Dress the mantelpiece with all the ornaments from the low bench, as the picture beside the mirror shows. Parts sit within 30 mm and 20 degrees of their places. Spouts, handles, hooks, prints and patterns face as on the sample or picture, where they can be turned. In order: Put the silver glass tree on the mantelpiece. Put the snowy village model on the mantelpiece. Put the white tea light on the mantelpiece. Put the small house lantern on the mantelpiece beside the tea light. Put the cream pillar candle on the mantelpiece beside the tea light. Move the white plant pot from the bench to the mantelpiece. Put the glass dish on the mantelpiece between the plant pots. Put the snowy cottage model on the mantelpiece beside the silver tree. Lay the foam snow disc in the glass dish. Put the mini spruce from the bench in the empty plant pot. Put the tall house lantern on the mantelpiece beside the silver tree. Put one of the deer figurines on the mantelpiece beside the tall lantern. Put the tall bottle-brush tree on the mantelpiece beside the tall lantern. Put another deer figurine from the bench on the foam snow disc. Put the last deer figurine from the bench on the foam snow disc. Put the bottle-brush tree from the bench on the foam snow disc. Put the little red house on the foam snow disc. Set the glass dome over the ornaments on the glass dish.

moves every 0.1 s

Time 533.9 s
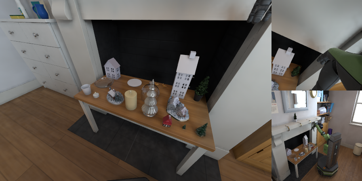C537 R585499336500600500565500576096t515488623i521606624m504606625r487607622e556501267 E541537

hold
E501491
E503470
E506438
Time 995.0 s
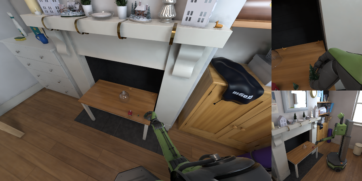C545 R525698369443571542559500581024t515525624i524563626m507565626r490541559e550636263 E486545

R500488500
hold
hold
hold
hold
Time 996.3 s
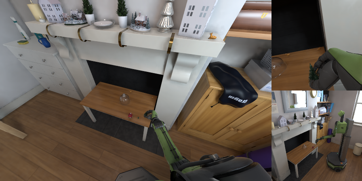C545 R525694369443571542559500581024t516525624i524563626m507564626r490542559e551637261 E486545

R500481500e499479501
R500480500e500479501
R499479500e500479500
R499478500e500480500
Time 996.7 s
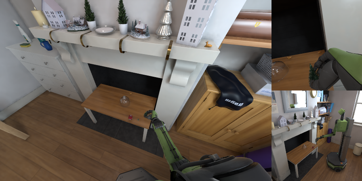C545 R525694369443571542559500581024t516525624i524563626m507564626r490542559e551637261 E486545

R500480500e500480500
R500482500t500507499e500480501
R500486500e498480503
R500493500e498487502
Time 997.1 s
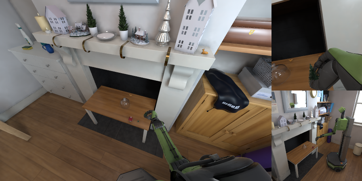C545 R525696369443571542559500581024t516525625i524563626m507564626r490542559e551637261 E486545

hold
R500500500
hold
hold
hold
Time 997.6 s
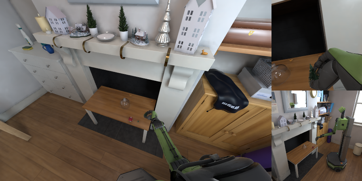C545 R525696369443571542559500581024t516525625i524563626m507564626r490542559e551636262 E486545

B496500493
B488500479
R501499499 B477501460
R502498497 B469502445
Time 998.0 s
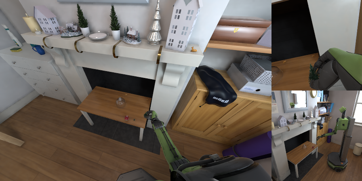C545 R526696369443571542559500581023t516525625i524563626m507564626r490542559e549636264 E486545

R502498497500500500500 B464502437
B464502438
B468502445
B475501457
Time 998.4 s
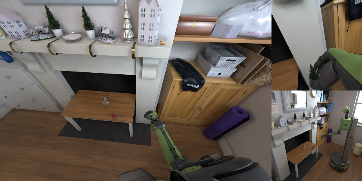C545 R525696369443571542559500581023t515525625i524563626m507564626r490542559e549636264 E486545

B485501475
R499500502
R498501502
R498501502
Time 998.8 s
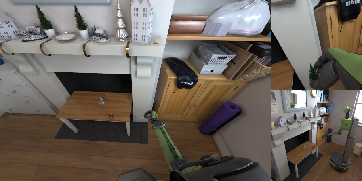C545 R525696369443571541559500581023t515525625i524563626m507564626r490542559e551636261 E486545

hold
hold
hold
hold
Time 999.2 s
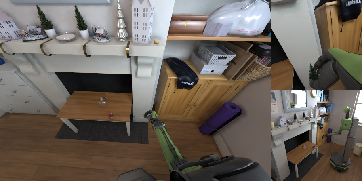C545 R525696369443571541559500581023t515525625i524563626m507564626r490542559e551636262 E486545

R500488503
R501474505500501500500
R502461506
R502453507500502500500
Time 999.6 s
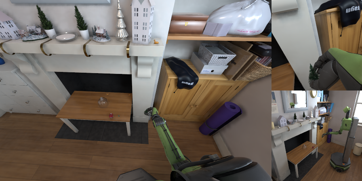C545 R526683371444571542560500580023t515525625i524563626m507564626r490542559e553636260 E486545

R502449507500502500500
R502449507500502499500t500507498i499496499m500496499
R501448507500502499500t500508498r499500499
R501447508501503499500t500509498m499496498
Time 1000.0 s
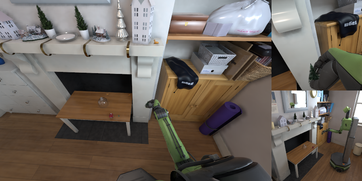C545 R527660375446572544563499578023t515525624i524563626m507564626r490542558e557635262 E486545

R502448508501503500500t501509498i499495499r500501498
R502448507501503499500
R502448507501503499500
R502448507501503499500r500500499
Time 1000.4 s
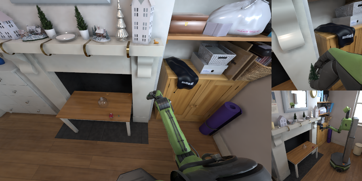C545 R528637378449572548567498574023t515526624i524563626m506564625r490543557e559633269 E486545

R502448507500503499500
R502448507500503499500
R502448507501503499500
R502448506501503499500
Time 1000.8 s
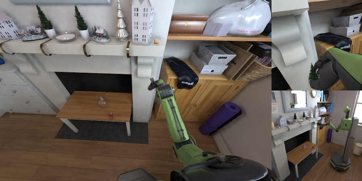C545 R529614381453572551570496571023t515526624i524563626m506564625r490543556e558628282 E486545

R503448506501503499500
R503448507501503500500
R503448507500503500500
R503448506500502499500
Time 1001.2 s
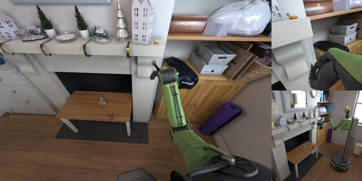C545 R531591384456572554574495568023t515526624i524563626m506564625r490543556e554619298 E486545

R504448507501502499500
R505448507501502500500
R505448508500502500500
R505448509
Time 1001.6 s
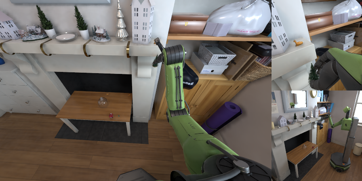C545 R533568387457572555575494566023t515526624i524563626m506564625r490543556e551604313 E486545

R505448509500501501500
R506449510
R507450514500500501500
R508452518
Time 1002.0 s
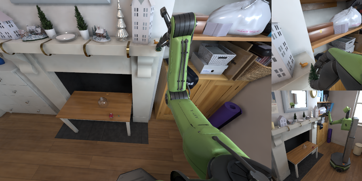C545 R536546393457571555576496565023t515526624i524563626m506564625r490543556e548585324 E486545

R508458526500500501500
R508467535500500501500
R508480541500499501500
R507492543
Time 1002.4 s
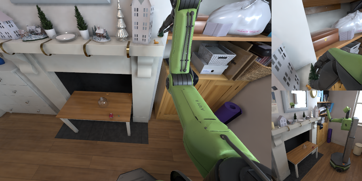C545 R539533408455571553575498566023t515526624i524563626m506564625r490543556e546566329 E486545

R504501543500499501500t500509498i499494498m501497500
R502506541500499502500
R500509536
R499512530501499501500
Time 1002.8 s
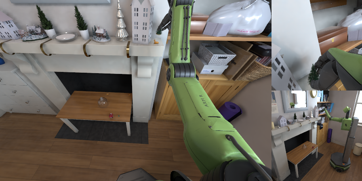C545 R539536425452571552573500568022t514526624i524563626m507564626r490543556e545556330 E486545

R500517520
R500522511500501500500
R500520505
R500514501500501500500t502508498
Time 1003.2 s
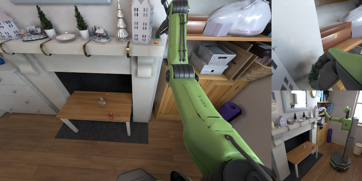C545 R539543429452571552574500567022t514526624i524563626m507564626r490543556e544557330 E486545

R500509499501501500500
R500508499
R500505500
hold
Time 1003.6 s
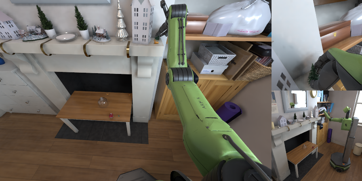C545 R539546429453570553574499567022t515526624i524563626m507564626r490543556e545561330 E486545

hold
Rt501504499i499497499m500499499
Rt499500500i500499500m500499500
Rt500499500i500501500m500502500
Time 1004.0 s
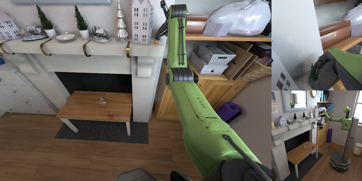C545 R539546429453570553574499567024t516525624i524564626m507564626r490543556e545561330 E486545

R500502500499500500500t500497500i500503500m500503500
Rt500497500i500504500m500505500
Rt500492500i500511500m500510500r500499502
Rt500490500i500514500m500513500r500499505
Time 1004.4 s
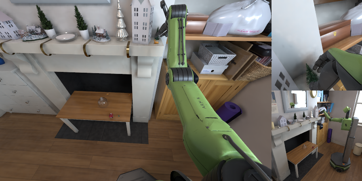C545 R539546429453571553574500567038t515519624i524572626m507572626r490542557e544561330 E486545

Rt500494500r500499505
Ri500505499r500499506
Rr500499505
Rm499500500r500499504
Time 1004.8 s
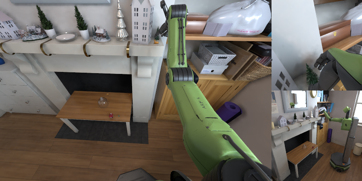C545 R539546429453571553574500567050t515514624i524580625m507580626r490541564e544561330 E486545

hold
R501496499
R502488497501500500500
R505480494
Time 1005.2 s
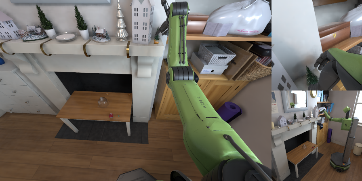C545 R540543428453570553574499567050t515514624i524580625m506579626r490540566e545560330 E486545

R506476492
R506473488500500499500
R506473484500499498500
R502481478500498496500
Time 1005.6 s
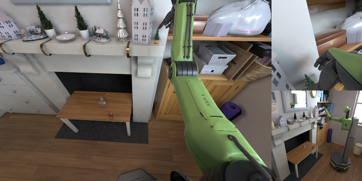C545 R543532422454571553574497567050t515514624i524580625m506579626r490540566e546554330 E486545

R495498471499497494500
R489512467499496492500
R485518465499495491500
R483522462499494490500
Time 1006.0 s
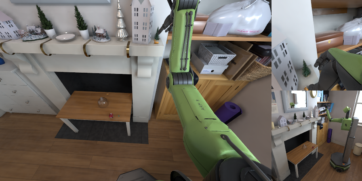C545 R539537407460577550569489572050t515514624i524580625m506579626r490540566e546565329 E486545

R482525460500493490500
R481530461500491489500
R480534464499490489500
R480538469498490490500
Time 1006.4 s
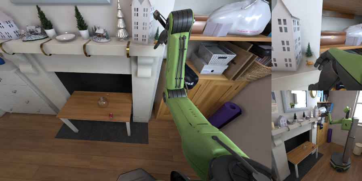C545 R531550391467582546556479580050t515514624i524580625m506579626r490540566e545583325 E486545

R480542474498490490500
R480545479497489490500
R481547483496489491500
R482547486496490492500
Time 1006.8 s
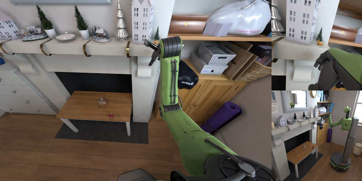C545 R524570382472588537540475588050t515514624i524580625m506579626r490540566e542600317 E486545

R483547489496490493500
R485543491496491494500
R488534493496493495500
R492522495497495497500
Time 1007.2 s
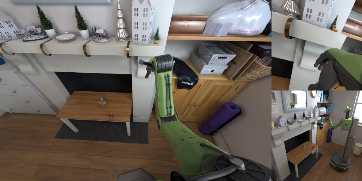C545 R518587378476593529526477594050t515514624i524580625m506579626r490540566e539611308 E486545

R496510498
hold
R500500500500500500500
hold
Rt499499501i499501501m500499499
Rt500494501i498508502m499489495
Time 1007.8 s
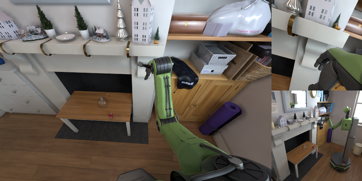C545 R518589377476593529525477594051t515514625i524581626m506578625r490540566e539613306 E486545

Rt500484501i495516501m499474480
Rt500478499i494518499m500468462
Rt500480498i494517497m501478458
Ri496510497m501491472
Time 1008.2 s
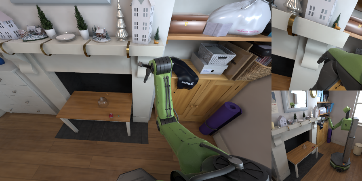C545 R518589377476593529525477594069t515490624i517603625m506544582r490540566e539613306 E486545

Rm501499489
Rm500500496
hold
hold
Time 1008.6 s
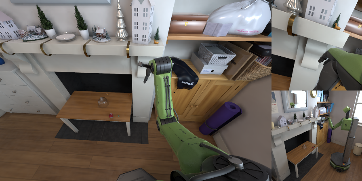C545 R518589377476593529525477594072t515488623i515605623m506544575r490540566e539613306 E486545

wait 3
R500501500
R500504500e500504500
R500508500e500509500
R500512500e500512501
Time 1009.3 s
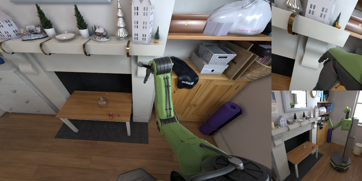C545 R518589377476593529525477594072t515488623i515605623m506544574r490540566e539613306 E486545

R500514500e500515501
R500518500e500518500
R500521500e500521499
R500524500e501523498
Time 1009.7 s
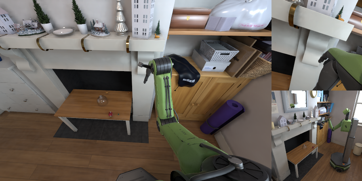C545 R518589377476593529525477594072t515488623i515605623m506544574r490540566e539613306 E486545

R500525500e501524497
R500522500e500522499
R499521500e500521500
R499520500e500520500
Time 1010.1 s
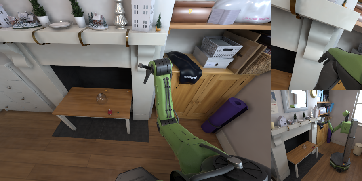C545 R518590377476593529525477594072t515488623i515605623m506544574r490540566e539614305 E486545

R500520500e500520500
R500520500e500521500
R500521500e500521500
R500520500e500520500
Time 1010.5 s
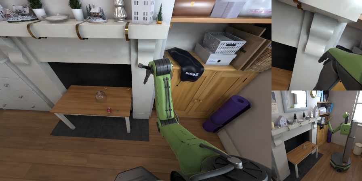C545 R518590377476593529525477594072t515488623i515605623m506544574r490540566e539614305 E486545

R500519500e500519500
R500518500e500519500
R500518500e500519500
R500519500e500519500
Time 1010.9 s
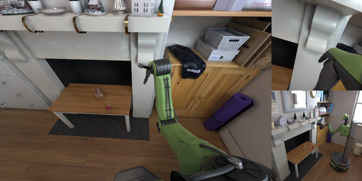C545 R518590378476593529525477594072t515488623i515605623m506544574r490540566e539614305 E486545

R500519500e500520500
R500519500e500520500
R500519500e500519500
R500519500e500519500
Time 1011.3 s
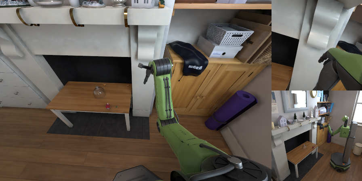C545 R518590378476593529525477594072t515488623i515605623m506544574r490540566e539614305 E486545

R500519500e500520500
R500519500e500520501
R500520500e500521500
R499521500e500521499
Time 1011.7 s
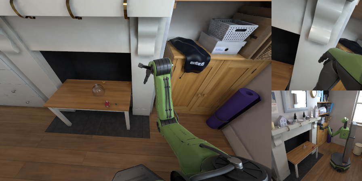C545 R518590378476593529525477594072t515488623i515605623m506544574r490540566e539614305 E486545

R499520500e500520499
R500519499e500519500
R500519499e500520500
R500520500e500520500
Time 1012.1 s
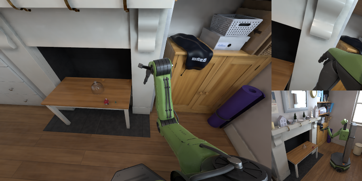C545 R518590377476593529525477594072t515488623i515605623m506544574r490540566e539614305 E486545

R500520500e500520500
R500519500e500520500
R500519500e500520500
R500520500e500520500
